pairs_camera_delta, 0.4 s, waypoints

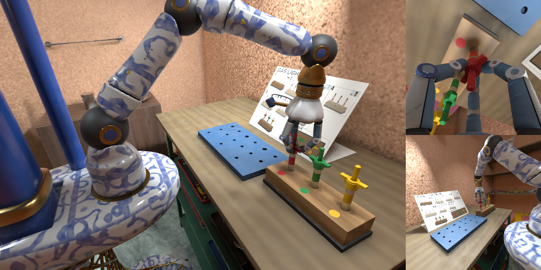R 259 35 599, -1 89 46, 91 -18 37, 14, tips 0 -18 145, 12 11 144, -9 6 143. Base. Camera 456, -6 -89 -45

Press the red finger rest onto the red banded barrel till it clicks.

position x=-1 y=-9 z=-3 rotation rx=-0.1 ry=+0.0 rz=+0.0 grip=+20 thumb thumb_x=+0 thumb_y=+35 thumb_z=-24 index index_x=-37 index_y=-26 index_z=-37 middle middle_x=+35 middle_y=-21 middle_z=-35 | base forward=+0 left=+0 turn_left=+0.0
